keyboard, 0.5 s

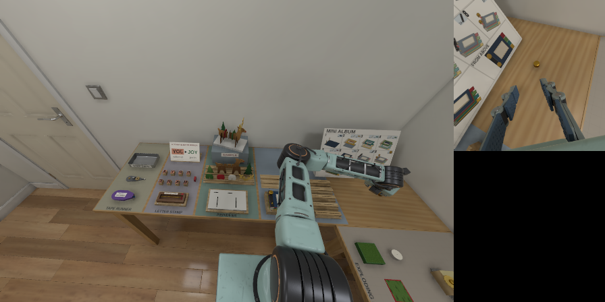R 744 666 402, 57 77 29, 54 -7 -84, 49. Base. Camera 785, 0 71 71, 100 0 0

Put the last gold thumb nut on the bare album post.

> d77 f49 w12 i6 e4 l2
